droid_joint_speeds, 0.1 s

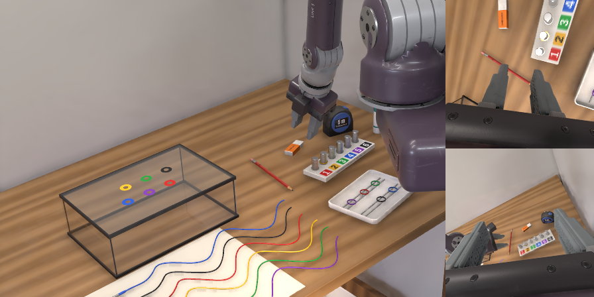R joints -9 2 61 94 -48 -51 -138, 501 9 395, 63 69 -37, 58 -73 -36, 94. L joints 13 42 45 83 12 -14 112, 486 299 135, 38 14 -92, -62 -70 -36, 34. Torso joints 837. Camera -928 407 864, 88 5 -48, 1 -100 -7

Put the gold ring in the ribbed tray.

[0.01, 0.01, 0.00, -0.01, -0.01, 0.00, 0.01, 0.00, -0.10, 0.37, -0.11, -0.69, 0.02, 0.75, 0.09, 0.64, 0.000]
